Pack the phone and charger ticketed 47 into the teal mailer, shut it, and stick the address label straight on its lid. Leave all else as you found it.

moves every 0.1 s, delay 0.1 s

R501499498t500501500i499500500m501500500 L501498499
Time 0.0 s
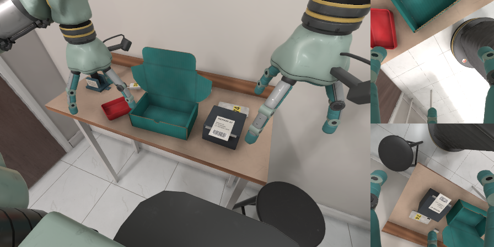C546 R544556308500600500407500536142t500418647i571541647m429541647e605518281 L447573344500600500593500464142t500582647i571459647m429459647e388541317

R505502504500499500500t500509500i492496500m508496500
R512506514500496500500t500512500i490494500m510494500
R521511527500493500500t500511500i491494500m509494500 L500499498
R529516537500491500500t500508499i491495499m509495499
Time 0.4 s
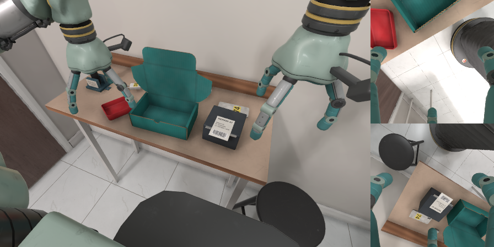C546 R546558312500600500406500533128t500428647i562536647m438536647e605519280 L447573344500600500593500464142t500582647i571459647m429459647e388541317

R535519543501490500500t500506500i491495500m509495500
R537521546501489500500t500505500i491495500m509495500
R536520546501488500500t500506500i490494500m510494500
R536520546501488500500t500507500i490494500m510494500
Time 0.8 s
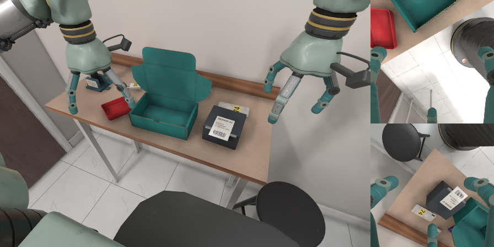C546 R559565328500600499402500521107t500436647i552530647m448530647e608521280 L447573344500600500593500464142t500582647i571459647m429459647e388541317

R535520546501488500500t500508500i490494500m510494500
R536520546501489500500t500508500i490494500m510494500
R535520546501489500500t500508500i490494500m510494500
R534519544501489500500t500508500i495497500m505497500
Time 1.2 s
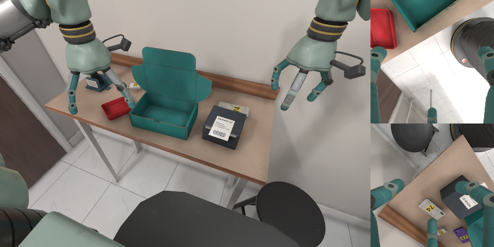C546 R572573346499600499400499506082t500446647i540523647m460523647e605525283 L447573344500600500593500464142t500582647i571459647m429459647e388542317

R529516537501490499500t500508500i496497500m504497500
R521511527501493499500t500511500i496498500m504498500
R512505515t500501500i497499500m503499500
R505502505501498500500t500509498i485492496m515492496
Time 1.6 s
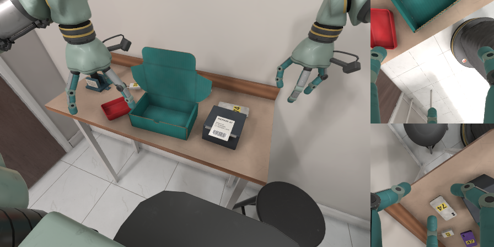C547 R582579359500600499400500494066t500457647i534520647m466520647e597528290 L447573343500600500593500464142t500582647i571459647m429459647e388541317

Rt500504500i499499500m501499500 L501498498
Rt500510498i491494497m509494497
Rt500502501i506503502m494503502
Ri505503501m495503501
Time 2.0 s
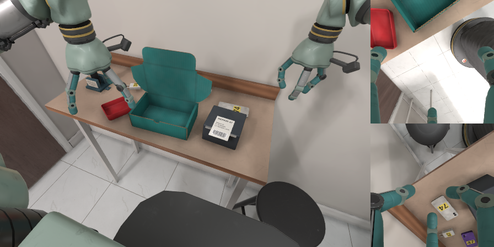C546 R582580360500600500400500493049t500464646i527515645m473515645e596529291 L447573343500600500593500464142t500582647i571459647m429459647e388541317

Rt500498501
hold
R500498497
hold
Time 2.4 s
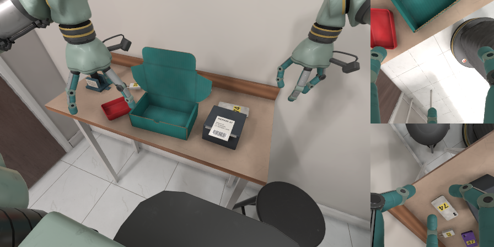C546 R582580360500600500400500493059t500462647i533519647m467519647e596529291 L447573343500600500593500464142t500582647i571459647m429459647e388541317

hold
hold
B500501500
B502506498
B505515494
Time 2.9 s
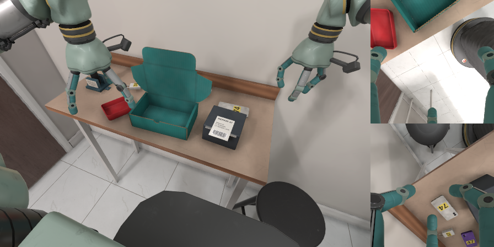C546 R582579360500600500400500493060t500462647i533519647m467519647e596529291 L447573343500600500593500464142t500582647i571459647m429459647e388541317

B509525490
B513535487
R496499501 B517543484
B519551481
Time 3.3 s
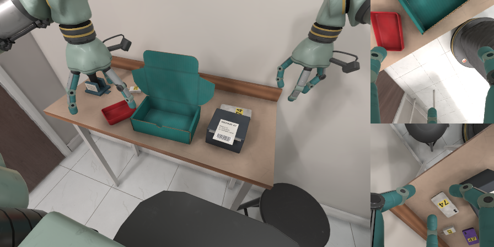C546 R582579360499600500400499493060t500462647i533519647m467519647e595529292 L447573344500600500593500464142t500582647i571459647m429459647e387542318

B521556478
B523561477
B524563476
B525564476
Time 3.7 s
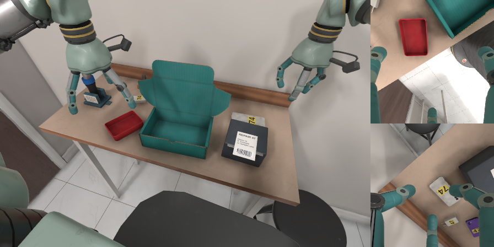C546 R582579360500600500400500493060t500462647i533519647m467519647e596529291 L447573344500600500593500464142t500582647i571459647m429459647e388542317

B524563475
B523561476
B522557478
B520552481
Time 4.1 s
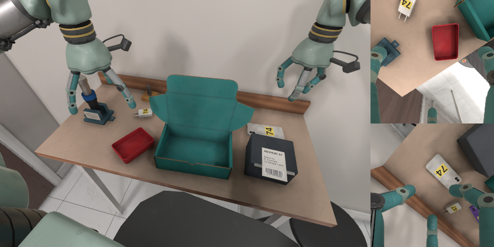C547 R583579360500600500400500493060t500462647i533519647m467519647e597529290 L447574343500600500593500464142t500582647i571459647m429459647e388541316

B517545483
B513536486
B510527490
B506517494
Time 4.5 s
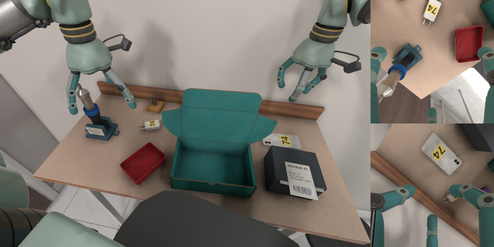C547 R583579359500600500400500493060t500462647i533519647m467519647e598529289 L448574343500600500593500464142t500582647i571459647m429459647e389541316

hold
hold
hold
B500501500
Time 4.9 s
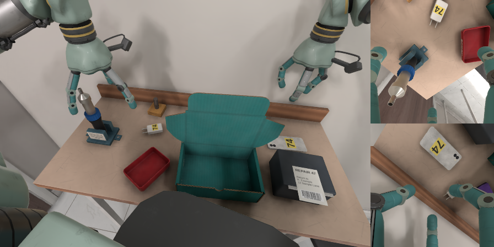C546 R583579359500600500400500493060t500462647i533519647m467519647e597529290 L448573343500600500593500464142t500582647i571459647m429459647e388541317

Le498494497
Le498487495
Le498483494
Le499484495
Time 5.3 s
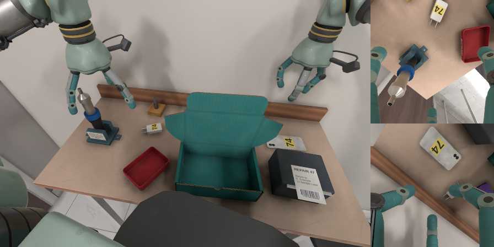C547 R582579360500600500400500493060t500462647i533519647m467519647e596529290 L447574343500600500593500464142t500582647i571459647m429459647e388539316

Le499485495
Le500484495
Le500483494
Le500483494
